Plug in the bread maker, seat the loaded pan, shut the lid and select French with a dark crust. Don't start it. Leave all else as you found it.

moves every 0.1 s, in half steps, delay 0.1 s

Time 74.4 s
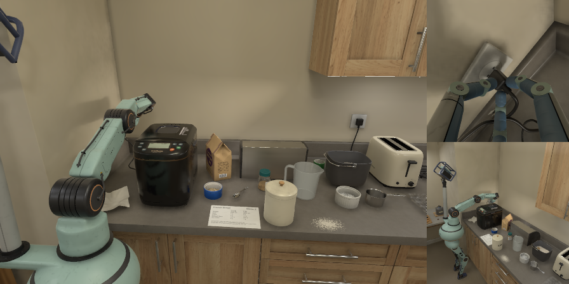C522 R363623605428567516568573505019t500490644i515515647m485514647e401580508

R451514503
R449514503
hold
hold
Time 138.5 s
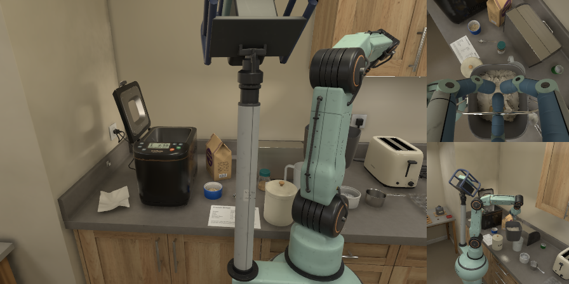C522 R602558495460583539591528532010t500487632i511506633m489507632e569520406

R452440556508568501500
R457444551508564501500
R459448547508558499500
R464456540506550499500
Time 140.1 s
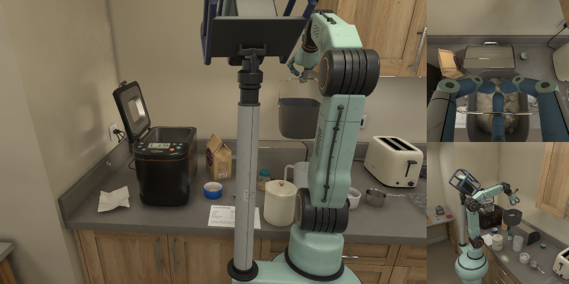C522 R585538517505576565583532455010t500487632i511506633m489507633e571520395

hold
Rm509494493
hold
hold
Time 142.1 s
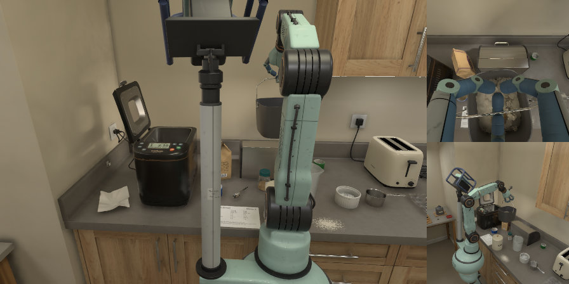C522 R559538520505576565584532455009t500487632i511506633m489506632e543520398

B499535500
B499536500
B500537500
B500538500
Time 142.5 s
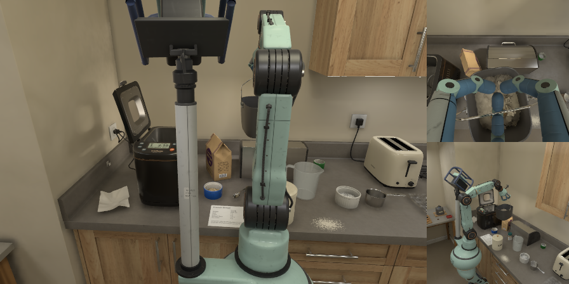C522 R543538521505576565584532455009t500487632i511506633m489506632e527520399

Rm508496495 B500538500
B500539500
B500540501
B500540501
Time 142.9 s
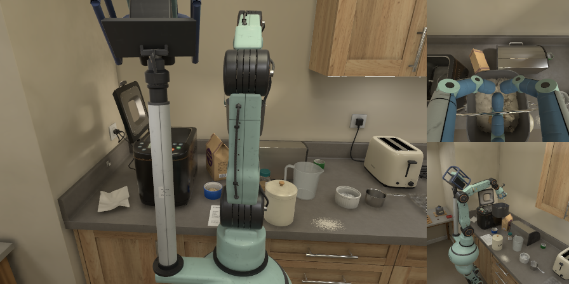C522 R527538522505576565584532455009t500487632i511506633m489507633e510520400

B500540500
B500540500
B500540500
B500539500
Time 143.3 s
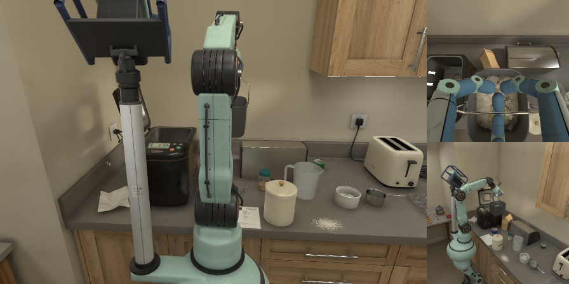C522 R509538524505576565584532456009t500487632i511506633m489507633e493520401

B500539500
B499538500
B499537500
B500536500
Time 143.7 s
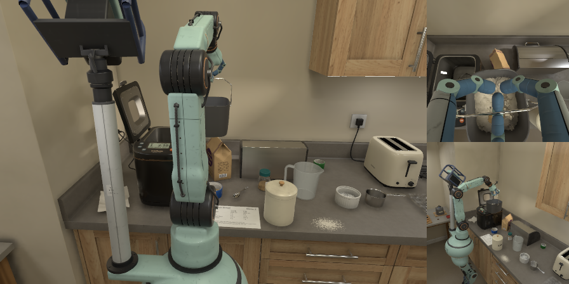C522 R492539525505576565584532456010t500487632i511506633m489507633e477520402

B500535501
Rm508495494 B500533501
R500494498 B500531500
B500529500
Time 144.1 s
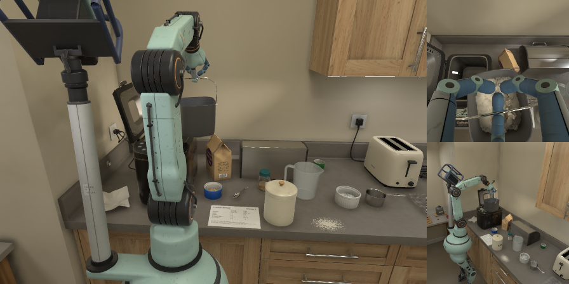C522 R477538526505576565584532456010t500487632i511506633m489507633e462520404

B500528500
Rm509496493 B500526500
B500524500
B500521500
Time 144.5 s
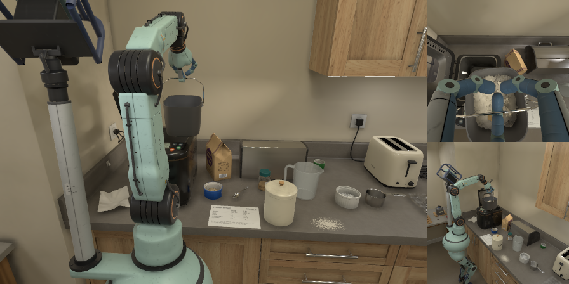C522 R466538527505576565584532456009t500487632i511506633m489506633e451520405

B500519500
B500517500
B500514500
B500511500
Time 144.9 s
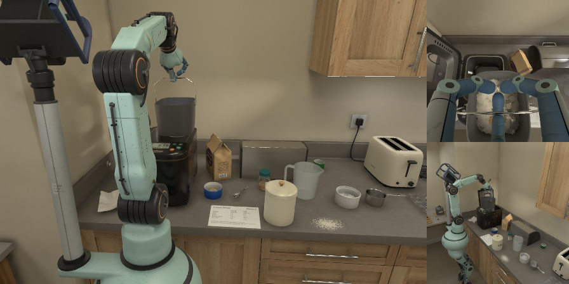C522 R458538527505576565584532456009t500487632i511506633m489507632e444520405

B500509500
Rm508495494 B500506500
B500504500
hold
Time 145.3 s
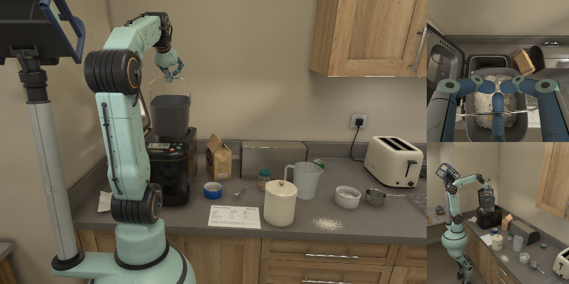C522 R454538528505576565584532456009t500487632i511506633m489507632e441520405

hold
hold
R500500498500500500500
hold
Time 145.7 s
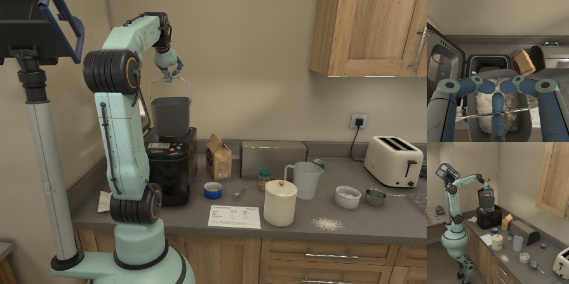C522 R454538528505576565584532456009t500487632i511506633m489507632e441520405

hold
hold
hold
hold
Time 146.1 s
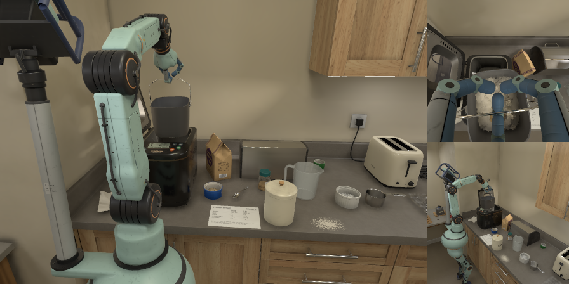C522 R454539528505575566584533456010t500487632i511506633m488507632e440520405

Rm509495494
hold
hold
hold
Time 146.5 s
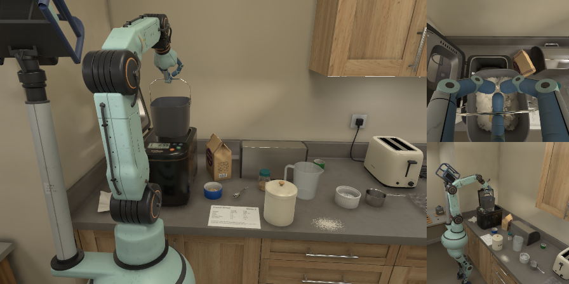C522 R454539528505575566584533456010t500487632i511506633m488507633e440520405

hold
hold
Rm509494493
hold
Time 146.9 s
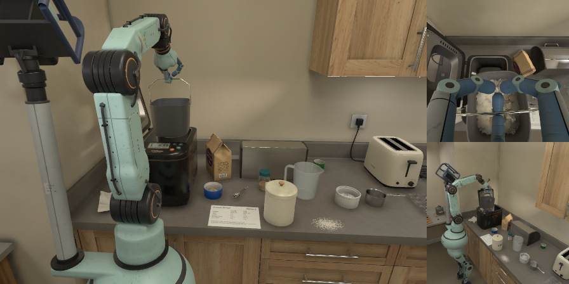C522 R454539528505575566584533456010t500487632i511506633m488507633e440520405

hold
hold
Rm510495493
hold
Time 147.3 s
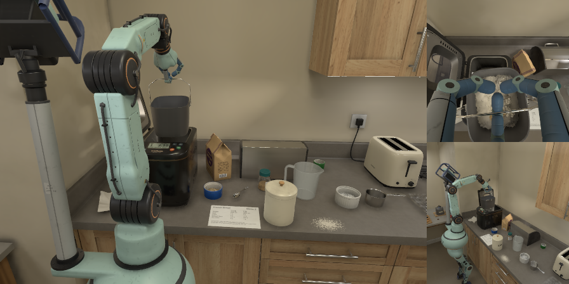C522 R454539528505575566584533456010t500487632i511506633m488506633e440520405

hold
hold
hold
hold
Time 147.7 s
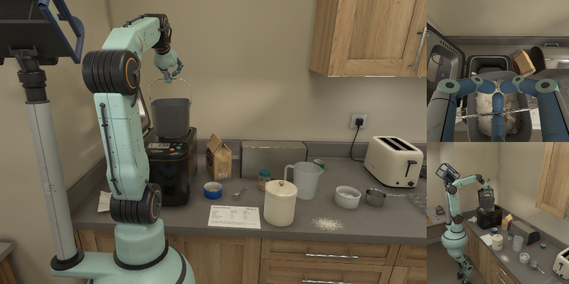C522 R454539528505575566584533456010t500487632i511506633m488507633e440520405

hold
hold
hold
hold
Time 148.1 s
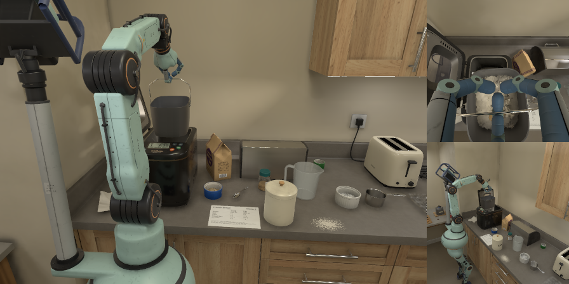C522 R454539528505575566584533456009t500487632i511506633m489506632e440520405

hold
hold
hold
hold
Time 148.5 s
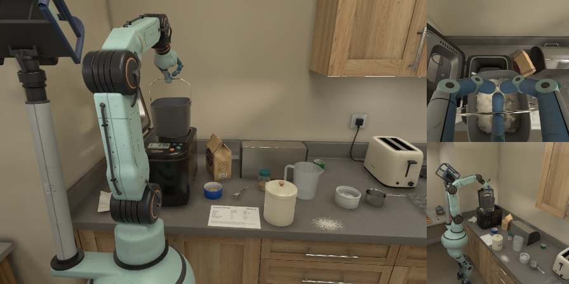C522 R454539528505575566584533456009t500487632i511506633m489507632e440520405

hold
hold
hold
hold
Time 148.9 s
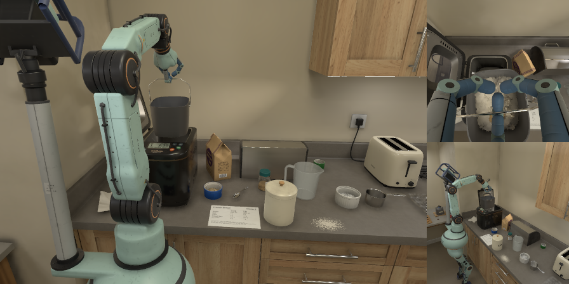C522 R454539528505575566584533456009t500487632i511506633m489506632e440520405

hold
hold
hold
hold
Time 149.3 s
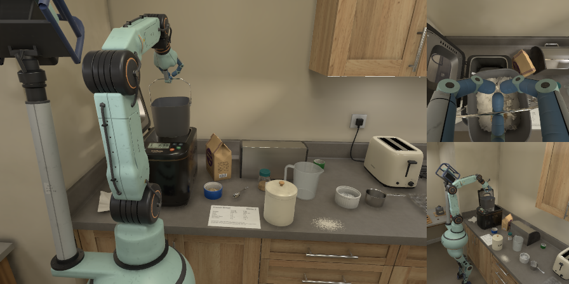C522 R454539528505575566584533456009t500487632i511506633m489507632e440520405

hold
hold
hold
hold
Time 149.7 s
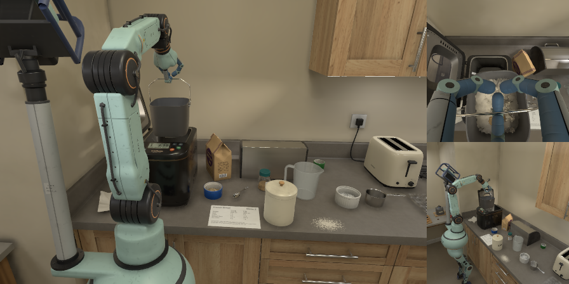C522 R454539528505575566584533456009t500487632i511506633m489506632e440520405

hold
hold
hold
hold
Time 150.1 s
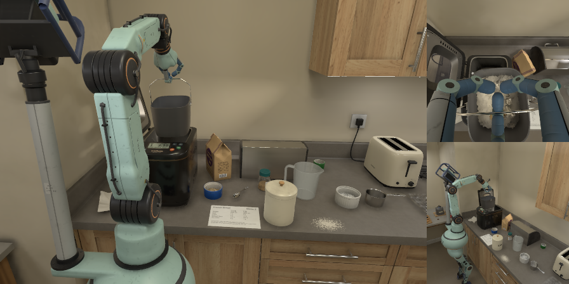C522 R454539528505575566584533456009t500487632i511506633m489507632e440520405

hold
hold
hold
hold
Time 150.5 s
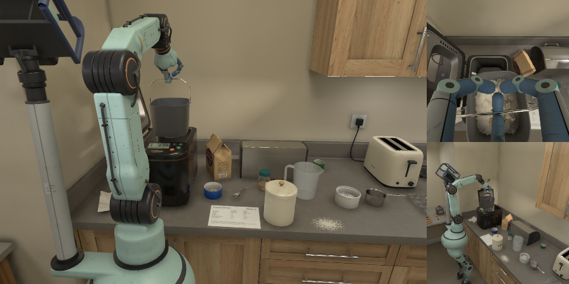C522 R454539528505575566584533456009t500487632i511506633m489506632e440520405

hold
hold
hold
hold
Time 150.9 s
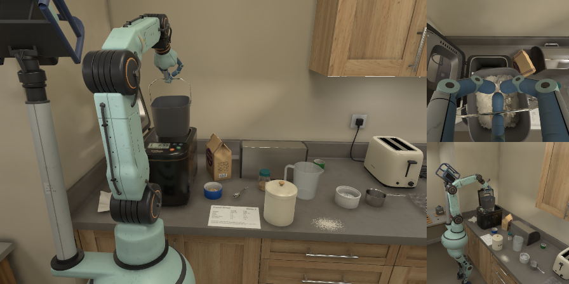C522 R454539528505575566584533456009t500487632i511506633m489506632e440520405

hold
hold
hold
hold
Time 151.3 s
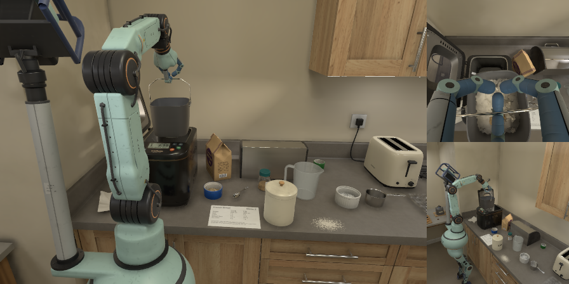C522 R454539528505575566584533456009t500487632i511506633m489506632e440520405

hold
R497494504
R495494509
R491496519
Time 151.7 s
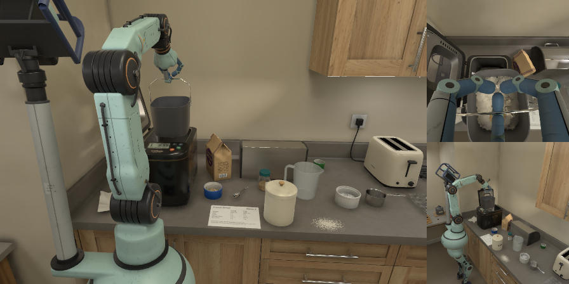C522 R454539529505575566584533456009t500487632i511506633m489506632e441520406

R488496527
R485496538
R482498546
R481506552
